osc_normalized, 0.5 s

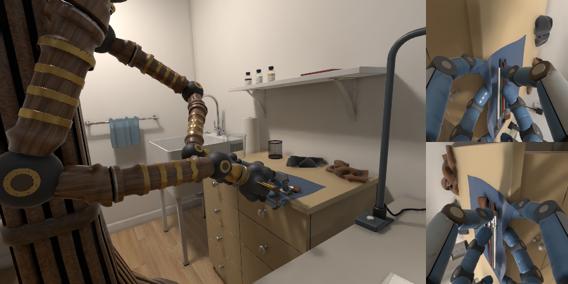R 539 -272 172, 86 -1 -51, -35 71 -61, 26, tips 0 -20 179, 31 2 180, 0 25 179, -25 0 179. L 543 -98 173, 86 -3 -51, 38 69 61, 29, tips 0 21 179, 36 -1 181, 0 -27 179, -24 0 179. Base. Camera 1 -781 494, 48 86 -18, 86 -50 -7

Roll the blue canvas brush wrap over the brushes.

[-0.002, -0.001, 0.003, 0.005, 0.000, 0.005, 0.95, 0.000, 0.059, 0.001, -0.037, -0.001, 0.003, -0.001, -0.049, 0.002, 0.048, 0.000, 0.001, -0.003, 0.002, 0.000, 0.002, 0.000, -0.005, 0.88, 0.000, -0.048, 0.001, -0.026, 0.003, 0.000, 0.000, 0.046, 0.001, 0.052, 0.000, 0.002, 0.000, 0.000, 0.000]
